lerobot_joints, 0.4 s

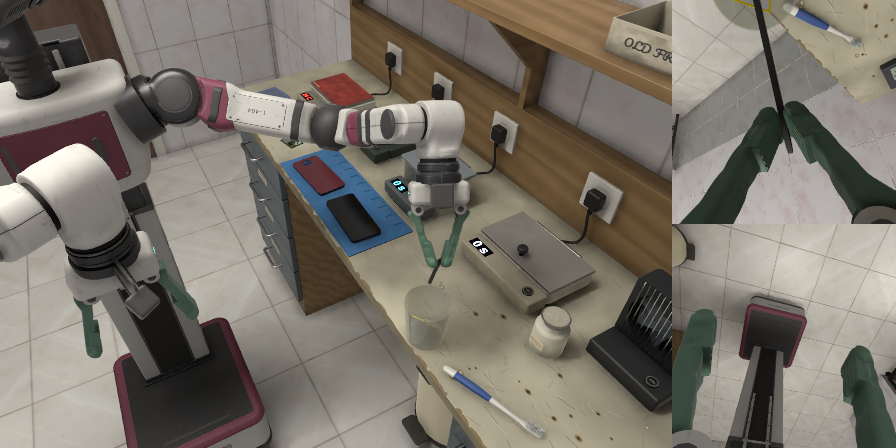R joints 103 -1 20 -158 115 -152, 526 52 325, 0 0 -100, 0 -100 0, 100. L joints 36 65 79 77 -90 157, 537 482 232, 48 -25 -84, 46 89 0, 3. Torso joints 740. Camera 974 120 808, -68 30 -67, 44 89 -5
{"right_j1.pos": 102.9, "right_j2.pos": -0.5, "right_j3.pos": 19.9, "right_j4.pos": -157.5, "right_j5.pos": 115.0, "right_j6.pos": -151.6, "right_grip.pos": 100, "left_j1.pos": 36.5, "left_j2.pos": 65.4, "left_j3.pos": 79.4, "left_j4.pos": 77.0, "left_j5.pos": -90.2, "left_j6.pos": 157.4, "left_grip.pos": 3, "t1.pos": 740.4}

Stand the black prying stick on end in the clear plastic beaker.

{"right_j1.pos": 103.2, "right_j2.pos": -0.5, "right_j3.pos": 19.3, "right_j4.pos": -157.5, "right_j5.pos": 114.7, "right_j6.pos": -151.8, "right_grip.pos": 100, "left_j1.pos": 38.2, "left_j2.pos": 63.8, "left_j3.pos": 76.8, "left_j4.pos": 74.7, "left_j5.pos": -90.1, "left_j6.pos": 156.5, "left_grip.pos": 0, "t1.pos": 740.4}
